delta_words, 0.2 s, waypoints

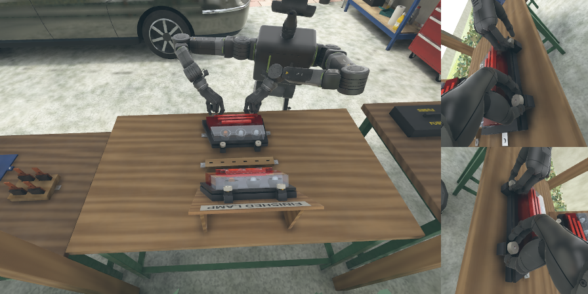R -35 734 819, -4 97 -25, 93 -6 -36, 30, tips 15 24 124, 24 69 125, 6 70 126, -10 40 66, -21 39 60. L 157 736 819, 2 97 -24, 96 5 28, 16, tips 18 -30 124, 24 -62 125, 7 -61 125, -10 -40 60, -21 -40 54. Base. Camera 783, 0 77 63, 100 1 0

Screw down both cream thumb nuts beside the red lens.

R right 0 close 1t500500500i500500500m500498500r500500499l500500500 L near 1 cw 14 close 15t501463483i497519492m499516491r500499497l500500499 B500500500
